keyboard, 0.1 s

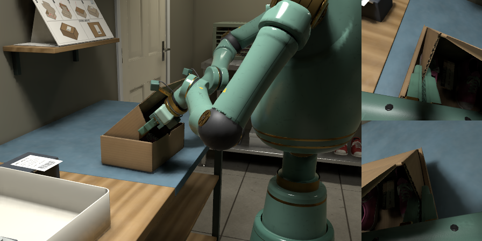R -30 360 1324, -71 65 27, 39 5 92, 3. L -110 357 1120, -72 64 27, 29 -7 95, 3. Base. Camera 487, 0 28 96, 100 -1 0

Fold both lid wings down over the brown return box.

R> z40
